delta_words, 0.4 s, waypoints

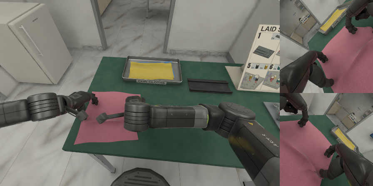R -33 500 281, 2 100 6, -13 -5 99, 48, tips 15 15 124, 23 78 125, 6 79 125, -10 41 66, -21 39 59. L -226 500 301, -2 100 5, -32 4 -95, 65, tips 13 -7 125, 24 -87 125, 6 -87 126, -10 -40 66, -21 -39 60. Base. Head 6 49. Camera 516, 0 78 62, 100 0 0

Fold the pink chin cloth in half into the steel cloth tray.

R right 1 down 5 away 3 tipaway 0 open 6t500494500i500500500m500500500r500500500l500500499 L down 5 away 3 tipaway 0 open 3t505503500i500500500m500500500r500500500l500500500 B500500500 E501500
